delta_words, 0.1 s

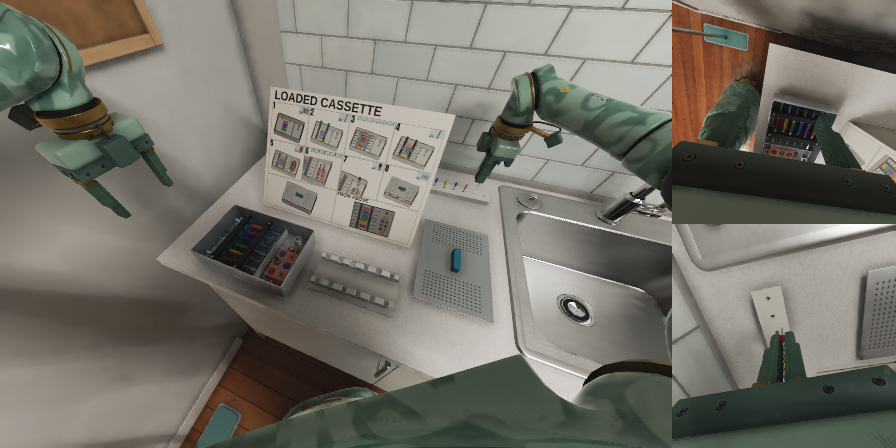R 388 379 482, 1 100 0, -32 1 -95, 4. L -346 275 300, -1 100 -1, 37 1 93, 78. Base. Head -13 50. Camera 466, 0 77 64, 100 0 0

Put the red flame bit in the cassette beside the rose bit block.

R left 31 up 17 near 40 ccw 8 close 4 L right 0 tipaway 0 B500500500 E501500
